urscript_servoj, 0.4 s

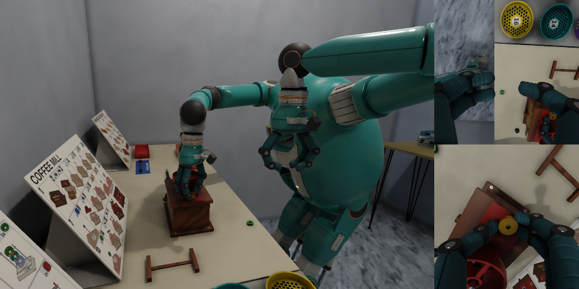R joints 110 13 -77 63 88 -84 35, 504 134 126, 3 3 -100, 78 62 4, 21, tips 0 -20 145, 12 19 146, -12 18 147. L joints 93 112 -60 135 -69 87 48, 327 342 253, 0 0 -100, 100 1 0, 28, tips 0 23 129, 12 -22 130, -12 -22 130. Torso joints 427. Base. Camera 631 816 442, -28 -93 -24, -96 28 2
servoj([1.9234, 0.2197, -1.3502, 1.0921, 1.5410, -1.4648, 0.6046]) # right
rq_move(213) # right
set_thumb([0.000, -0.020, 0.145]) # right
set_index([0.012, 0.019, 0.146]) # right
set_middle([-0.012, 0.018, 0.147]) # right
servoj([1.6281, 1.9597, -1.0533, 2.3549, -1.2005, 1.5105, 0.8341]) # left
rq_move(198) # left
set_thumb([0.000, 0.023, 0.129]) # left
set_index([0.012, -0.022, 0.130]) # left
set_middle([-0.012, -0.022, 0.130]) # left
set_torso([0.427])
set_base([0.000, 0.000, 0.0000])

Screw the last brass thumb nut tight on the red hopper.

servoj([1.9257, 0.2157, -1.3700, 1.0836, 1.5562, -1.4501, 0.6267]) # right
rq_move(255) # right
set_thumb([0.000, 0.005, 0.134]) # right
set_index([0.012, 0.000, 0.139]) # right
set_middle([-0.012, -0.002, 0.139]) # right
servoj([1.6216, 1.9552, -1.0591, 2.3547, -1.2066, 1.5056, 0.8349]) # left
set_thumb([0.000, 0.023, 0.130]) # left
set_index([0.012, -0.023, 0.130]) # left
set_torso([0.429])
set_base([0.000, 0.000, 0.0001])
